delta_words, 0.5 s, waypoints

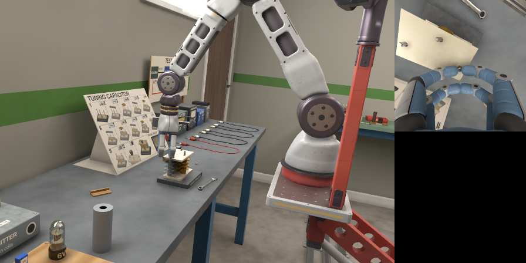R -75 350 1108, -1 100 0, 14 1 -99, 5, tips 18 -10 131, 18 10 131, -18 6 130, -18 -6 130. Base. Camera 442, 2 22 97, 100 -9 0

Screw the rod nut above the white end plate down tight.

R right 4 down 1 away 13 cw 44 close 5t500507496i500489494m500492495r500508495 B500500500
